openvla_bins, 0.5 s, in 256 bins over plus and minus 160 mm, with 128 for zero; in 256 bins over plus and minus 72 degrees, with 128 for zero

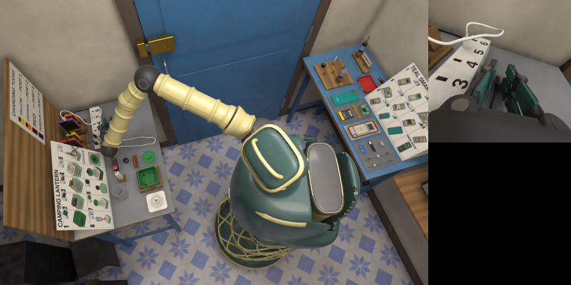R -591 -113 1667, -26 -63 74, 96 -27 11, 20. Base. Camera 2322, -1 -41 -91

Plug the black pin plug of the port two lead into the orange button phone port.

128 130 134 128 128 128 46 128 128 128
